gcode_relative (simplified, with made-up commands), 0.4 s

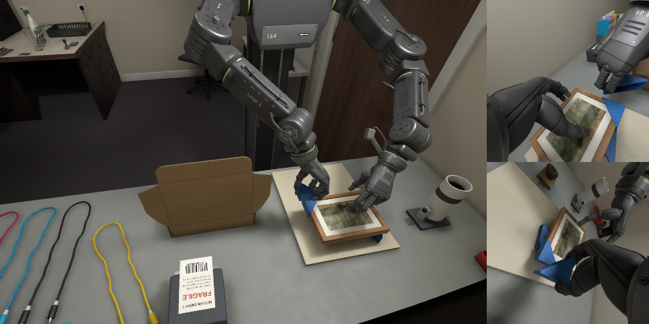R 615 -77 140, 19 -27 -94, 32 93 -20, 33, tips 12 15 104, 20 61 105, 4 60 105, -8 35 47, -18 35 43. L 653 33 144, -20 -37 -91, -87 50 -1, 61, tips 13 -3 105, 20 -76 106, 5 -76 106, -8 -34 56, -18 -33 50. Base. Camera 996 -326 650, -72 14 -68, 18 98 0

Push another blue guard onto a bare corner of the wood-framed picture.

T1 G91 G1 X7.1 Y-5.4 Z1.0 A-0.5 B-0.5 C1.9 S18.1
